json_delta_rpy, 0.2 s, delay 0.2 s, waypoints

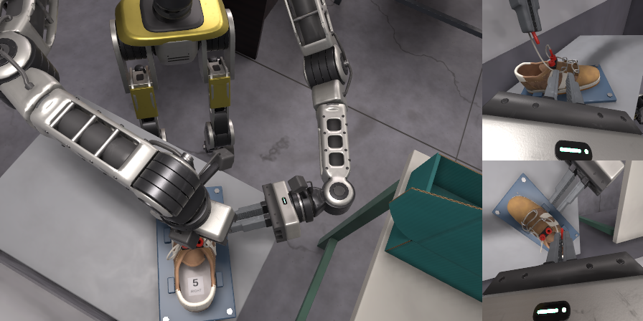R 589 -20 1036, 10 25 -96, 56 79 26, 5. L 558 30 953, 0 -98 -20, -90 9 -43, 16. Base. Camera 728 -59 1647, -38 18 -91, 22 97 9

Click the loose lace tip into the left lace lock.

{"right": {"position": {"x": 3.0, "y": -1.9, "z": -5.7}, "rotation": {"roll": -6.4, "pitch": -2.3, "yaw": 6.1}, "grip": 0.00}, "left": {"position": {"x": 0.0, "y": -0.5, "z": 0.7}}, "base": {"forward": -0.2, "left": 0.0, "turn_left": 0.0}}
